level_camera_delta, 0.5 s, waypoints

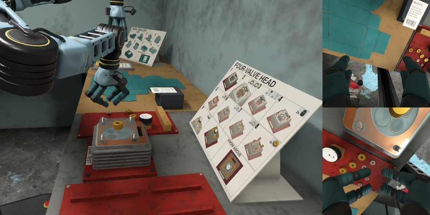R -155 296 698, -7 99 8, -75 0 -66, 17, tips 19 -17 109, 19 17 109, -19 16 109, -19 -16 109. L -197 123 1111, 0 100 0, 48 0 -88, 112, tips 19 66 131, 19 -66 131, -19 -66 131, -19 66 131. Base. Camera 1213, 3 38 92, 100 -7 0

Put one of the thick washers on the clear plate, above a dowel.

R482564535503480502501t500500500i500500500m500500500r500500500 B500500500
